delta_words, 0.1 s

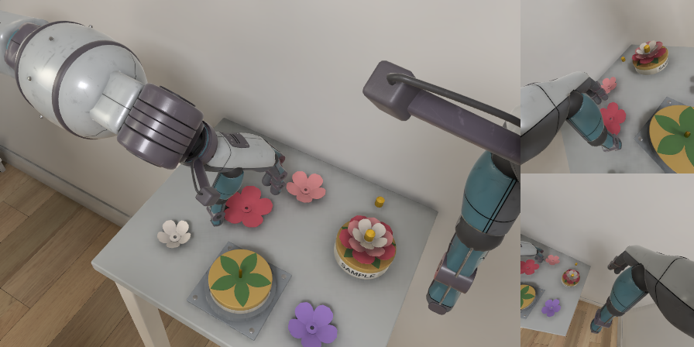R 197 318 204, 0 100 0, 61 0 79, 119, tips 21 -14 152, 30 130 154, 6 130 155. L 0 616 448, 1 100 0, -79 1 -61, 96, tips 21 0 153, 30 -116 155, 6 -116 155. Camera 1459, 3 77 63, 100 -4 0

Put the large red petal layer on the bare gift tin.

R right 0 L down 1 away 1 tipaway 0 open 1t500500500i500500500m500500500
